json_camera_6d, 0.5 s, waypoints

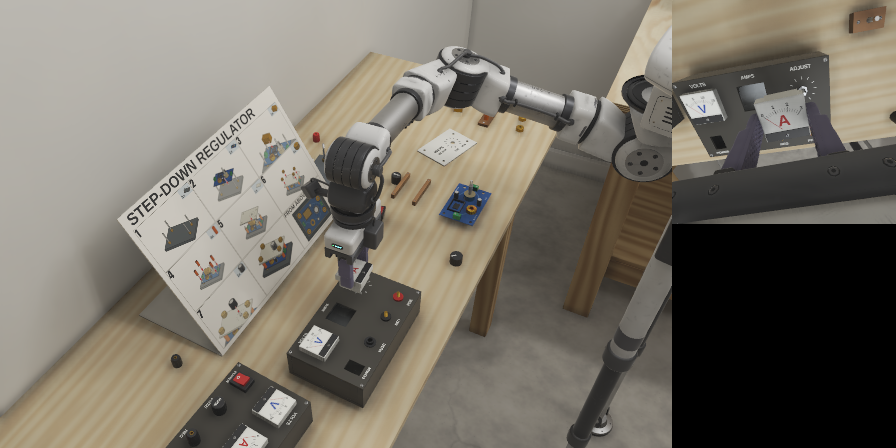R 31 74 1063, 4 72 70, 44 -64 63, 47. Base. Camera 930, -4 -72 -70
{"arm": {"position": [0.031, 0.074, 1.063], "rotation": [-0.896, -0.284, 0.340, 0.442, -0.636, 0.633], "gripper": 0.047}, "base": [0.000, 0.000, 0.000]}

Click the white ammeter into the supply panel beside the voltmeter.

{"arm": {"position": [0.008, 0.123, 1.059], "rotation": [-0.869, -0.323, 0.375, 0.494, -0.612, 0.617], "gripper": 0.037}, "base": [0.000, 0.000, 0.000]}
